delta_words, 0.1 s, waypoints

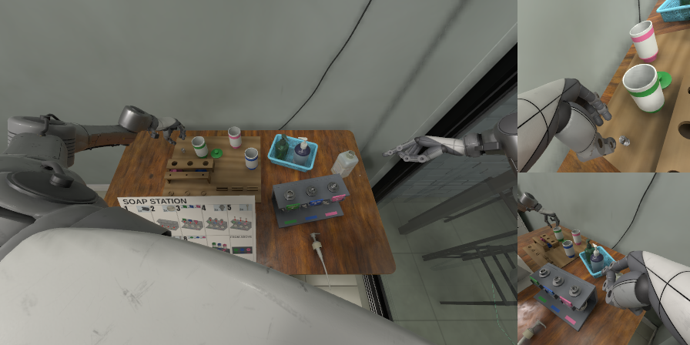R 453 546 356, -48 82 -32, -43 10 90, 0, tips 27 85 103, 30 114 134, 5 43 70, -11 40 63. L -378 746 642, 1 100 -1, -58 -1 -81, 28, tips 15 -28 134, 26 -73 135, 7 -73 135, -11 -43 71. Base. Head 22 58. Camera 846, 0 85 53, 100 0 0

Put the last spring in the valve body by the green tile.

R right 0 tipaway 0t500500499i500504498m500500500r500500501 L down 10 ccw 2 tipleft 1 close 1t500499500i500500500m500500500r500500500 B500500500 E498500
